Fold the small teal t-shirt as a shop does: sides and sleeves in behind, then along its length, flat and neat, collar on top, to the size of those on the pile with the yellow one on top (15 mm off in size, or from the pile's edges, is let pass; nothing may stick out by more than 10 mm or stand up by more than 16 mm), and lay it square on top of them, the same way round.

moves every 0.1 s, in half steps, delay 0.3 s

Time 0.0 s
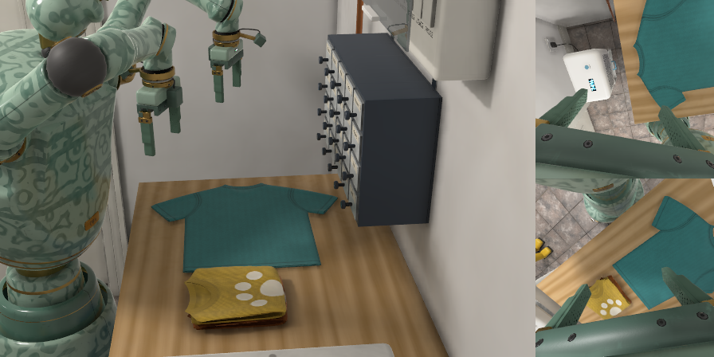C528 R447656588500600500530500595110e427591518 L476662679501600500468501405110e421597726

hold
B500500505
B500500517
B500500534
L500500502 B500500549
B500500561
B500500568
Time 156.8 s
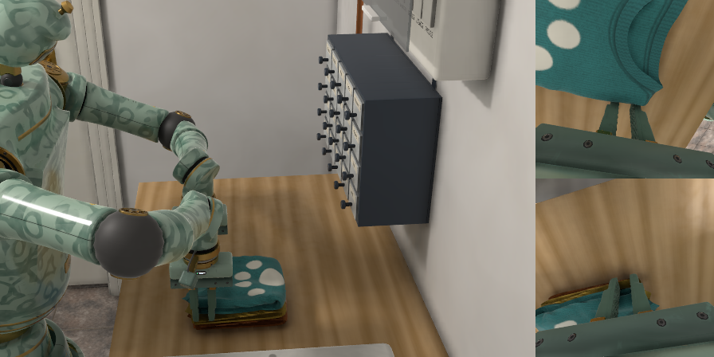C528 R472712516500600500400500492018e456630450 L468712560501600500400501492018e448666629

R499496482 L497498518
R501498482 L497496520
R501498484500500500510 L499496518500500502510
R501494486 L501494516498500500500
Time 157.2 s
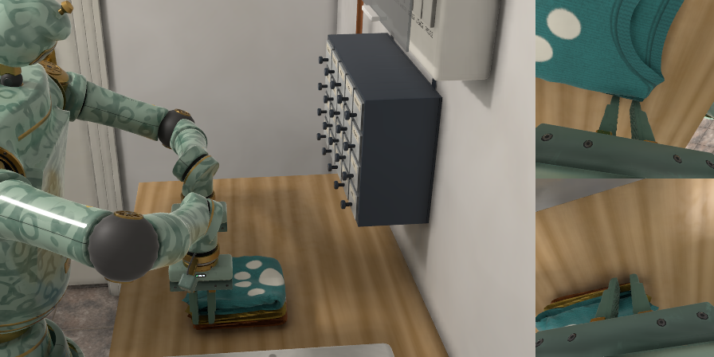C528 R472712513500600500400500492018e455630448 L468712563501600500400501492018e448666631

R502490490502500500513 L501492512496500500513
R502486492504500500500 L502488510496500500500
R504484492506500500516 L504484510496500500515e495502512
R510480492506500500500 L508478510494500500500
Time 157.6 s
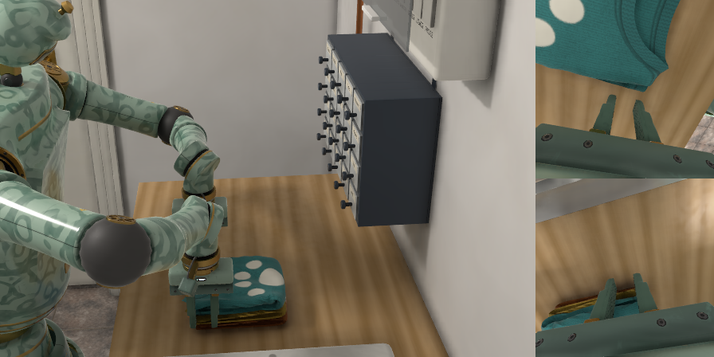C528 R473711510500600501400500492041e452630444 L467711567500600498400500492041e447666636

R512474494506500500516 L512474509494500500517
R516468493506500502500 L516468509494500498500
R520464495508500502515 L518464509494500498515
R524462497508500500500 L522462507494500498500
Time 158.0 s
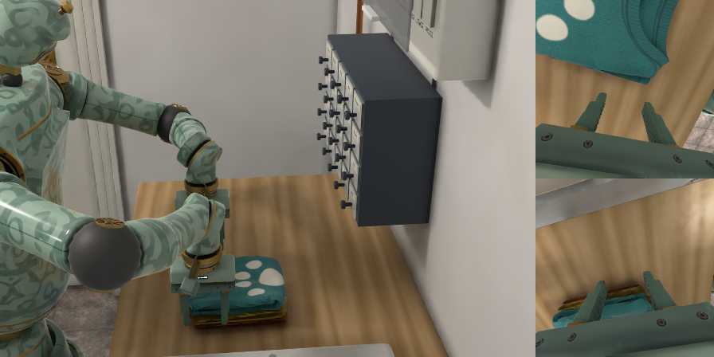C528 R474708508500600504400500492070e450629442 L469708569500600495400500492070e446666638

R524460501506500500513 L526460505494500500513
R526458503506500500500 L528458503494500500500
R526458503506500502509 L528458503494500500509
R524462503e502480506 L524462501
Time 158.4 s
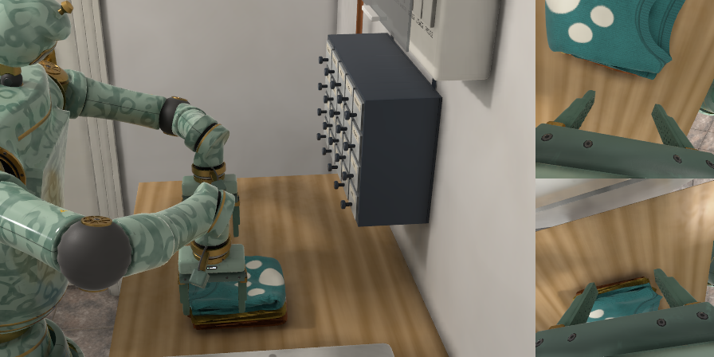C528 R479699508499599510400500492101e447626439 L474699570501599490400500492101e447661641

R520468503502500500500e502480506 L520468501496500498500
R512482501 L512480499
R504492502502500500500 L504494500
hold
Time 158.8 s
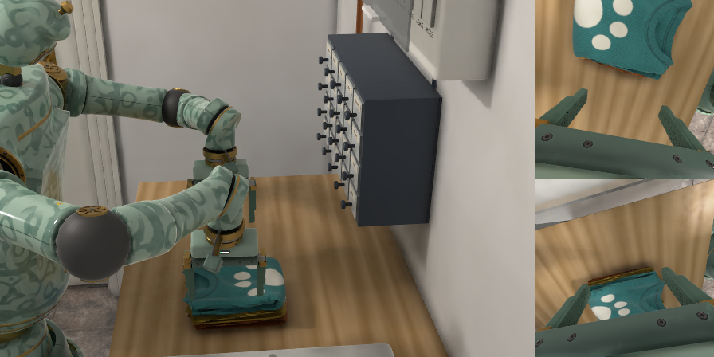C528 R485691508499599513400500492110e448622440 L480691571501599486400500492110e449656641

hold
L491502484500500500481
L487506469500500500462
L484508461
